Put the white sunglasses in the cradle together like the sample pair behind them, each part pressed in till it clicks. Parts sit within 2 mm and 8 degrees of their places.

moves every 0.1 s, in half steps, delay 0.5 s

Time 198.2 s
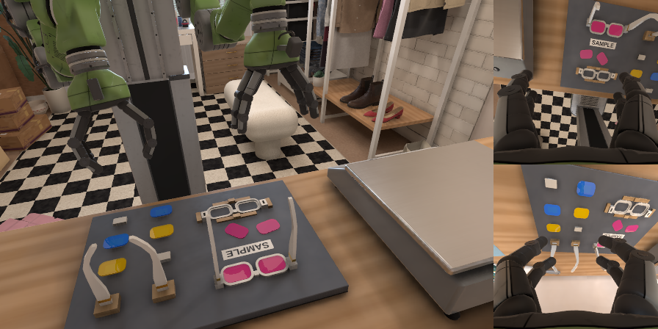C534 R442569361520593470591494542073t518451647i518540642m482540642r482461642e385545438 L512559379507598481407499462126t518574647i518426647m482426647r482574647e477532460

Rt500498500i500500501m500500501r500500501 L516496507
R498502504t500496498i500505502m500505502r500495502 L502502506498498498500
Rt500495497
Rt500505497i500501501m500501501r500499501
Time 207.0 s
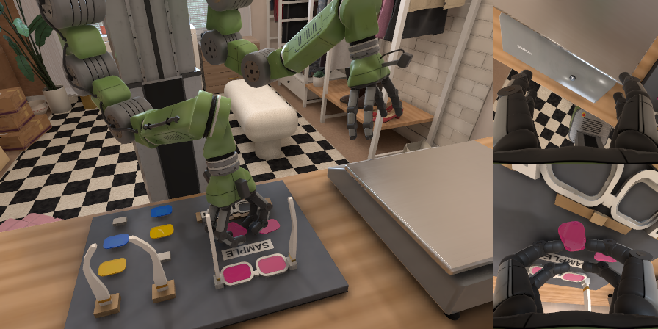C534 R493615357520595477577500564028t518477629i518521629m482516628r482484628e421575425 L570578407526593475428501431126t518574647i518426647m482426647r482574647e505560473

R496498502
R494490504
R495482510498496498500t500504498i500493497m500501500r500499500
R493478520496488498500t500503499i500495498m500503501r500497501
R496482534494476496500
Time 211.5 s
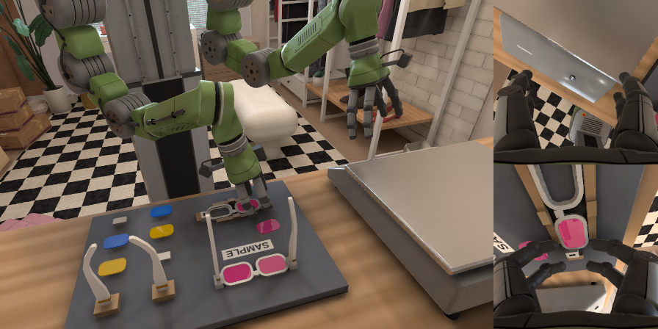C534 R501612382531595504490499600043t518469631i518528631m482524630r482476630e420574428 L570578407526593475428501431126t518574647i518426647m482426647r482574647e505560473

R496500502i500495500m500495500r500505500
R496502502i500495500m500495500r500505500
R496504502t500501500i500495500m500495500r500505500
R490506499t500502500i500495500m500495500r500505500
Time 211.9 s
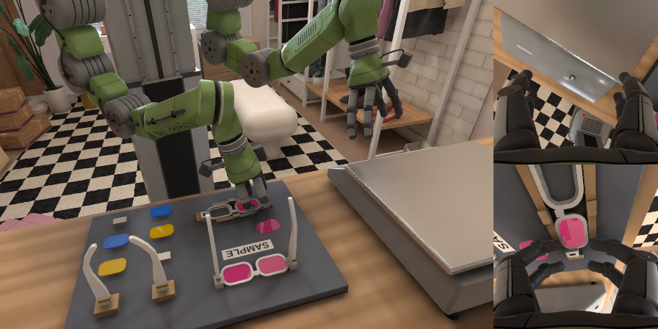C534 R501612382531595504490499600032t518477631i518525631m482524631r482476631e420574428 L570578407526593475428501431126t518574647i518426647m482426647r482574647e505560473

R486506497t500503500i500495500m500495500r500505500
R488508499t500504500i500495500m500495500r500505500
R492510500t500504500i500495500m500495500r500505500
R496512502t500504500i500495500m500495500r500505500
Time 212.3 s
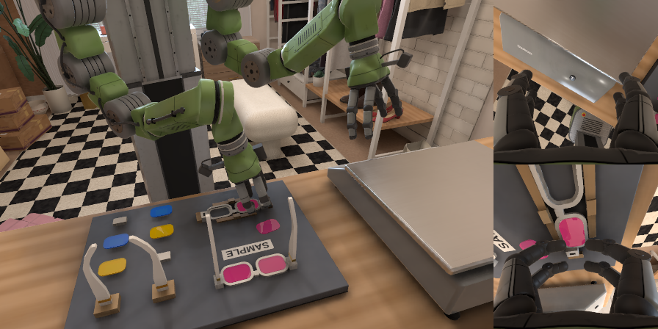C534 R501612382531595504490499600023t518480631i518519631m482518631r482482631e420574428 L570578407526593475428501431126t518574647i518426647m482426647r482574647e505560473

R496516504t500504500i500495500m500495500r500505500
R496522506t500504500i500495500m500495500r500505500
R496528504500500500500m500495500r500505500
R496532504t500503501i500496501m500496500r500504500
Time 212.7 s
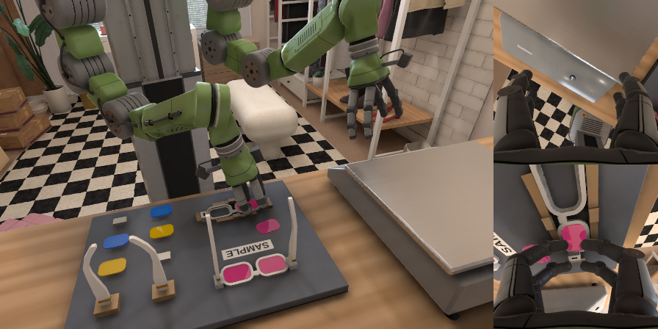C534 R499613381531595504490499600013t518484631i518513631m482513631r482487631e419574428 L570578407526593475428501431126t518574647i518426647m482426647r482574647e505560473

R496534502
Rt500503502
R494528504t500503502
R494518504
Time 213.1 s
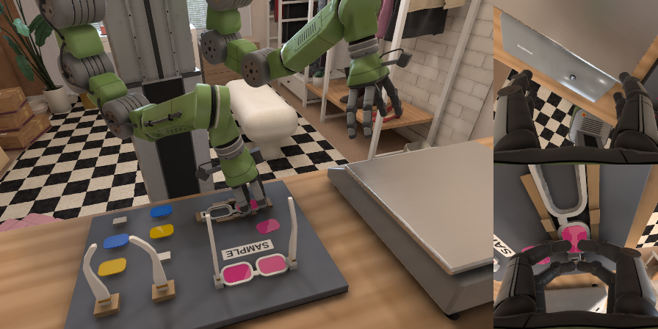C534 R499613381531595503490500600006t518488629i518510629m482507631r482493631e419574428 L570577407526593475428501431126t518574647i518426647m482426647r482574647e505560473

R494504504t500503502i500502502
R494490504t500503502
R496480504t500503501
R496474504t500504497i500491496m500490494r500510494
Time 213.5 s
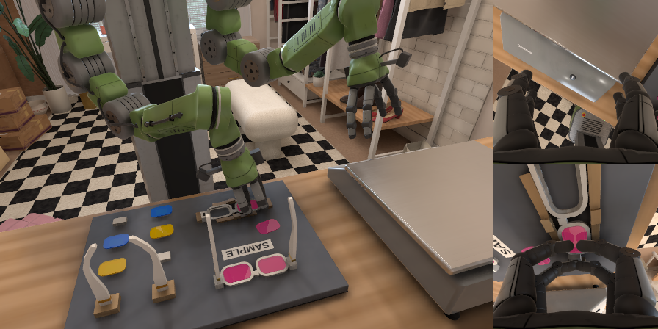C534 R500614381531595502491500600003t518490628i518509628m482507632r482493632e419575428 L570577407526593475428501431126t518574647i518426647m482426647r482574647e505560472

R496478506t500514489i500475483m500475480r500525480
R496488504t500521480i500466468m500465464r500535464
Rt500523478i500466465m500464459r500536459
Rm500464461r500535461
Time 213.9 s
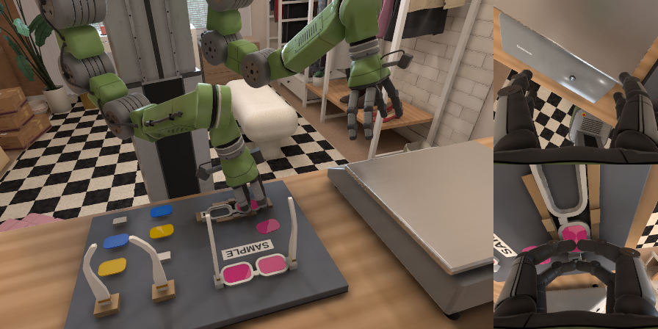C534 R499612381530595503491499600000t518494630i518510630m482507632r482493632e419574428 L570578407526593475428501431126t518574647i518426647m482426647r482574647e505560472

Ri500466466
R496500504t500520482i500469471m500467467r500532467
Rt500516485i500473476m500471472r500529472
R498500502t500514487i500476479m500474476r500526476
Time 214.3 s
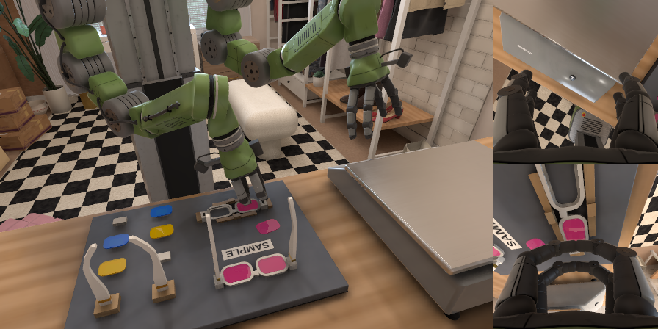C534 R499608381531595503490500600000t518496628i518506628m482505630r482495630e419573428 L570577407526593475428501431126t518574647i518426647m482426647r482574647e505560473

R506500494498498500500t500505493i500486487m500485485r500515485
R515498481498494498500t500487499i500508498m500507496r500493496
R524498466498488498500t500475502i500524502m500525500r500475500
R531498456500482500500t500475504i500527504m500526503r500473503
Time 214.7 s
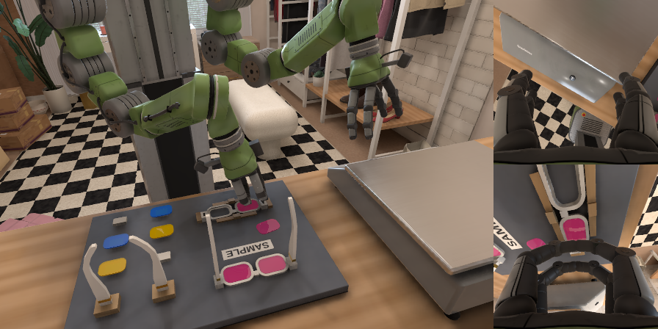C534 R499608381531595503490500600000t518496629i518506629m482505630r482495630e420573428 L570578407526593475428501431126t518574647i518426647m482426647r482574647e505560473

R533500452500480500500t500484503i500520504r500479504
R527504454500482500500m500509501r500491501
R516506467500488500500t501500500i500502500m500502500r500499500
R505506480t500502500i500499500m500499500
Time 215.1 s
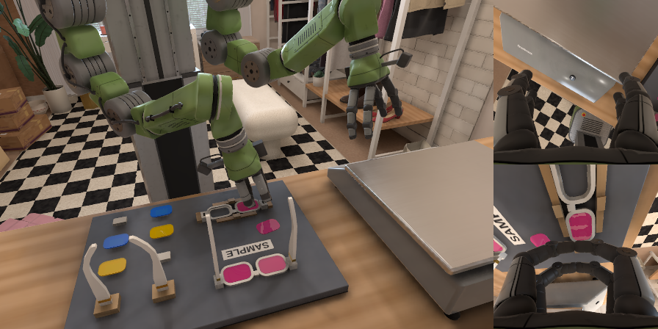C534 R502608378531595504487500599000t518490627i518506626m482507627r482493627e421572426 L570578407526593475428501431126t518574647i518426647m482426647r482574647e505560473

R498504492498498500500
R496502500m500498500r500501500
Rt500501500i500499500r500501500
hold
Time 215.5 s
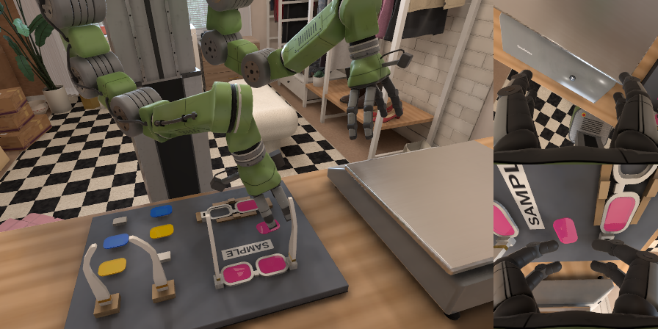C534 R510608367530595509474499596045t518469631i518530631m482530631r482470630e432566416 L570578407526593475428501431126t518574647i518426647m482426647r482574647e505560473

Ri500499500r500501500
Rt500501500i500499500m500499500r500502500
R496504504i500499500
R496512504
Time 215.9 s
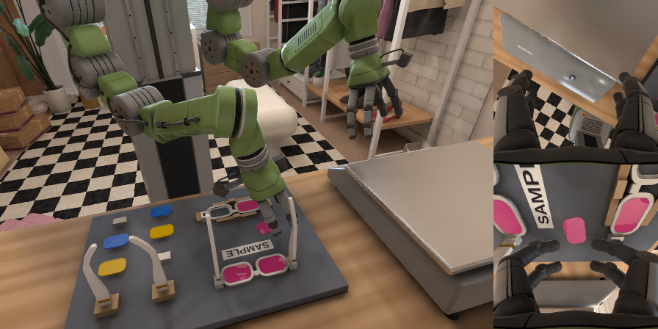C534 R510609366529595508473500596042t518471631i518529631m482529631r482471630e432565415 L570578407526593475428501431126t518574647i518426647m482426647r482574647e505560473

R494520502500500498500
R494524502
R496526504
R496520504
R496514502
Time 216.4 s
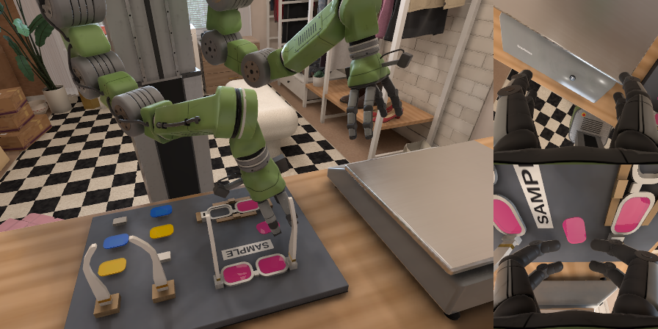C534 R510609366530595508473500596040t518472631i518528631m482528631r482473630e432565415 L570578407526593475428501431126t518574647i518426647m482426647r482574647e505560473

R496508502
hold
Ri500499501
hold
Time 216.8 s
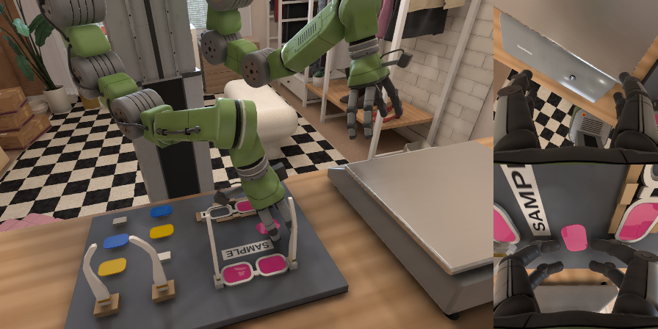C534 R510614366530595508473500596039t518472631i518528631m482528631r482473630e432567415 L570578407526593475428501431126t518574647i518426647m482426647r482574647e505560473

hold
hold
Rt500505500i500495501m500494500r500505500
Rt500510500i500489501m500489500r500511500
Rt500501499i500497500m500498499r500502499
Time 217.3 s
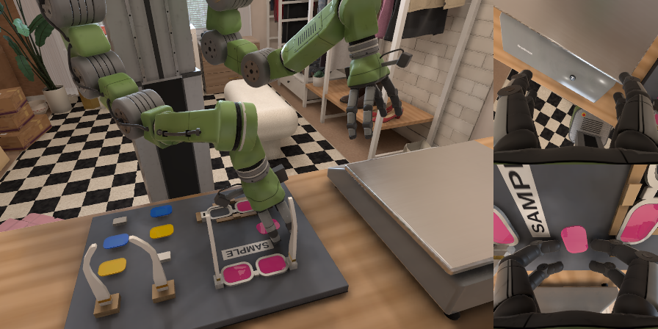C534 R510614366530595508473500596039t518473630i518528630m482528631r482473630e432568415 L570578407526593475428501431126t518574647i518426647m482426647r482574647e505560473

Rt500502499i500494499m500496498r500504498
Rt500502498i500494498m500496497r500504497
Rt500504499r500505498
hold
Rt500503499i500494499m500497500r500503500
Rt500504499
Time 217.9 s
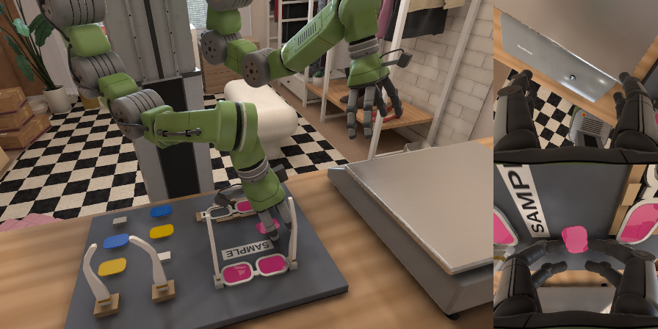C534 R510614366530595508473500596028t518479630i518523630m482521631r482480630e432568415 L570578407526593475428501431126t518574647i518426647m482426647r482574647e505560473

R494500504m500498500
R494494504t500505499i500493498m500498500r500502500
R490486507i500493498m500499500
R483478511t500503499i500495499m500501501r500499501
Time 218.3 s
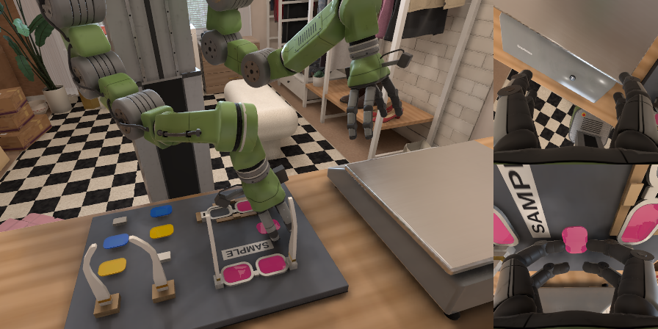C534 R510615366530595508473500596027t518479630i518522629m482517628r482483628e432568415 L570578407526593475428501431126t518574647i518426647m482426647r482574647e505560473

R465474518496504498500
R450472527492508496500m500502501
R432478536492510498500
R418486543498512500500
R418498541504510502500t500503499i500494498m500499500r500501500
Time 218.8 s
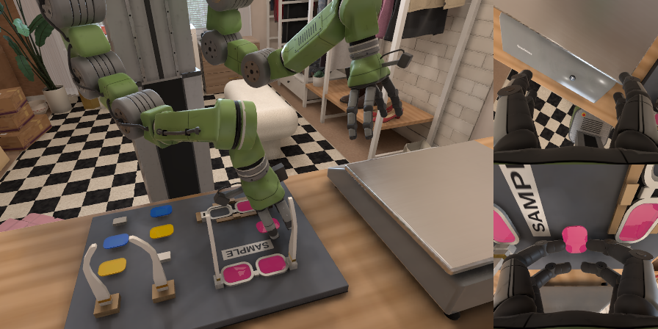C534 R510613366530595508473500596026t518479631i518522630m482515628r482486628e431567415 L570578407526593475428501431126t518574647i518426647m482426647r482574647e505560473

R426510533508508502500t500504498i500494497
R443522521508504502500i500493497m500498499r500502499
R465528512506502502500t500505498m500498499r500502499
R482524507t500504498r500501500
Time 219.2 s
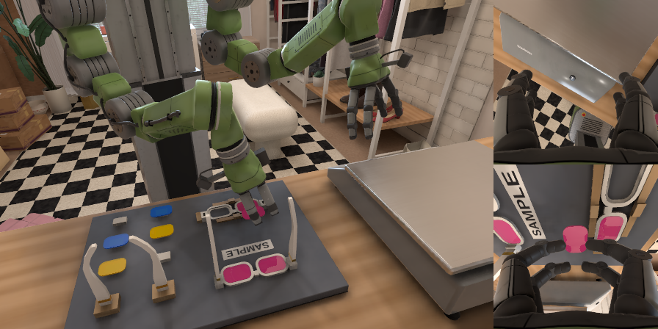C534 R501607370532595502478505597026t518480631i518521631m482516629r482484629e423571422 L570578407526593475428501431126t518574647i518426647m482426647r482574647e505560473

R492514504500500502500t500503499i500496498m500502501r500498501
hold
hold
hold
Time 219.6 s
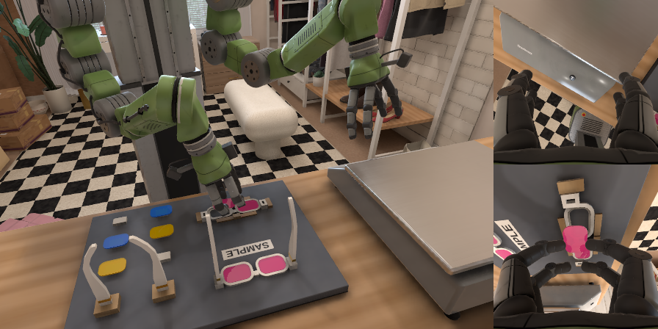C534 R485609377532595504484501599026t518479631i518521631m482515629r482485628e411575431 L570578407526593475428501431126t518574647i518426647m482426647r482574647e505560473

hold
R496504506500492500500
R496508508500486500500
R496510506500488500500
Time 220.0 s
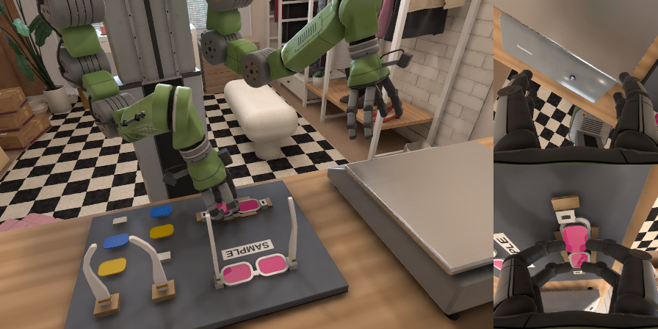C534 R484611377531595505484500599026t518479631i518521631m482515629r482485629e411575431 L570578407526593475428501431126t518574647i518426647m482426647r482574647e505560473

R496512504
hold
R496506504
hold
hold
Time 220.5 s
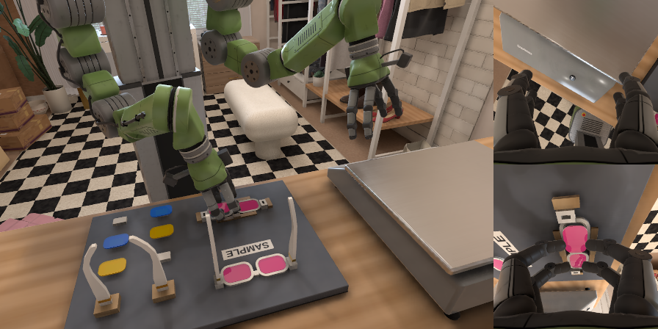C534 R484611378531595506479500598026t518479631i518521631m482516629r482484629e411575431 L570578407526593475428501431126t518574647i518426647m482426647r482574647e505560473

hold
R498504502t500501499i500498499
Rt500500499i500499500e519488477
Rt500499500i500501500m500501500r500499500
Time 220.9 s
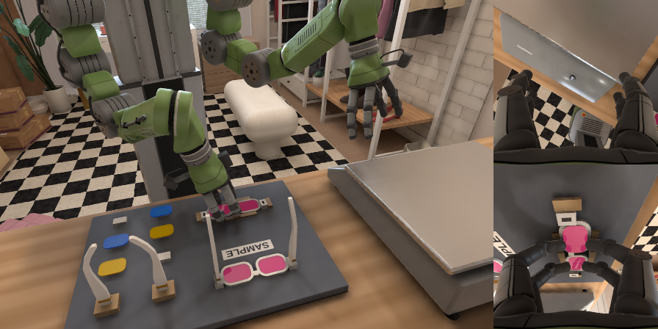C534 R484613378531595507477500597026t518479631i518521631m482516629r482484629e411575431 L570578407526593475428501431126t518574647i518426647m482426647r482574647e505560473

R496504504t500498500i500502500m500502500r500498500
Rt500497500i500503500m500503500r500497500
R496500504t500496500i500504500m500504500r500496500
R496496504t500493501i500508501m500507501r500493501
R498492502t500495500m500507501r500493501
R498494502t500498500i500502500
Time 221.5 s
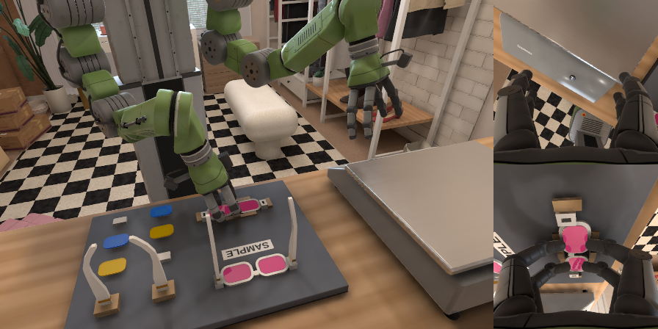C534 R484613378531595507477500597026t518479631i518521630m482517629r482484629e411575431 L570578407526593475428501431126t518574647i518426647m482426647r482574647e505560473

Rt500501500i500499500
R496500504
Rt500501500
Rt500505500i500497500m500498501r500502501
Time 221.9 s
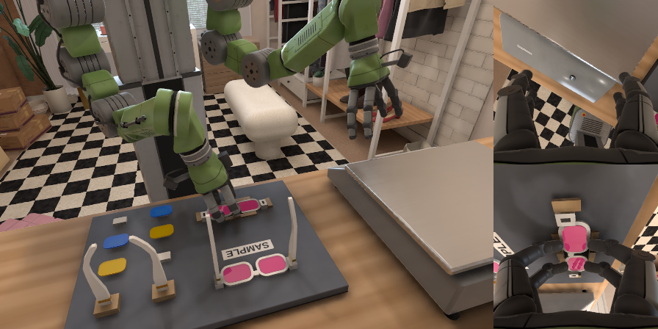C534 R484613378531595507477500597034t518475631i518525630m482521630r482480629e411574431 L570578407526593475428501431126t518574647i518426647m482426647r482574647e505560473

Rt500506500i500495500m500495501r500504501
R498500502i500495500m500495500r500505500
Ri500495500m500495500r500505500
Rt500502500i500495500m500494500r500505500
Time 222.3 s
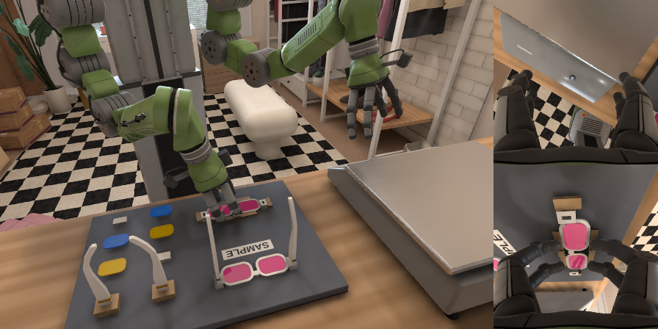C534 R484612378531595507477500597038t518473631i518527631m482526630r482475630e411574431 L570578407526593475428501431126t518574647i518426647m482426647r482574647e505560473

R496502504i500495500m500495500r500505500
Rt500502500i500495500m500495500r500505500
R496506504500500502500t500503500i500495500m500495500r500505500
R496508504t500504500i500495500m500495500r500505500
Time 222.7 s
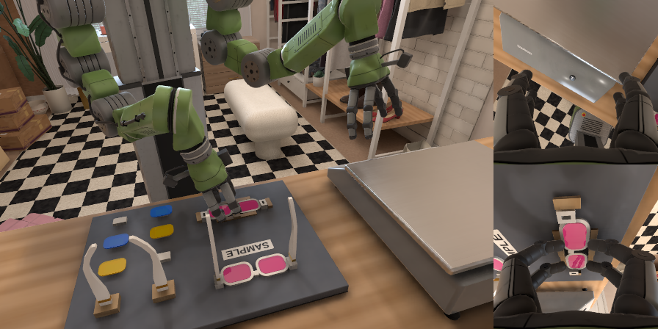C534 R484611378531595507477500597027t518479631i518522631m482522631r482478631e411574431 L570578407526593475428501431126t518574647i518426647m482426647r482574647e505560473

R496510504t500504500i500495500m500495500r500505500
R496512502t500504500i500495500m500495500r500505500
R496514502t500504500i500495500m500495500r500505500
R496516504t500504500i500495500m500495500r500505500
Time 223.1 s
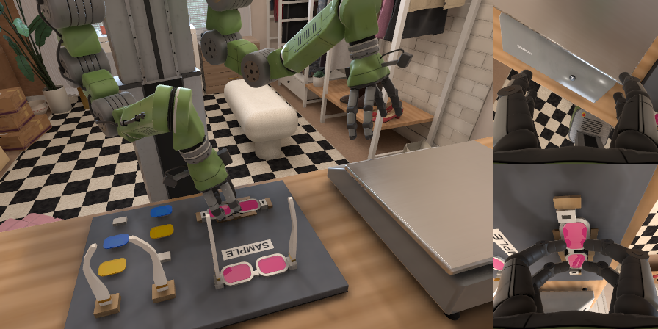C534 R484611378531595507477500597020t518481631i518517631m482516631r482484631e411574431 L570578407526593475428501431126t518574647i518426647m482426647r482574647e505560473

R496522506t500504500i500495500m500494499r500505499
R496528506r500504500
R496532504t500503501i500496501
R496534502t500503502
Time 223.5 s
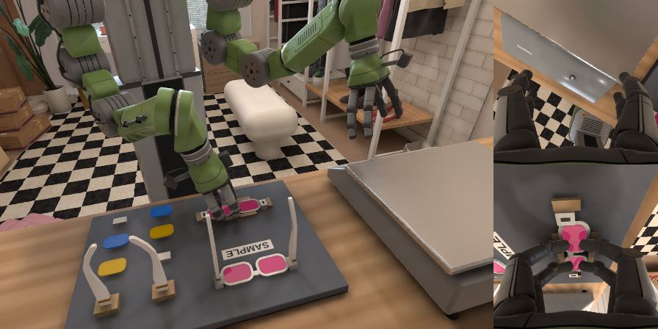C534 R484613378530595507477500597011t518485631i518512631m482511631r482489631e411574431 L570578407526593475428501431126t518574647i518426647m482426647r482574647e505560473

Rt500503502i500497502m500498499r500503499
R496530504
R494518506t500502502
R494504506t500502502i500502502
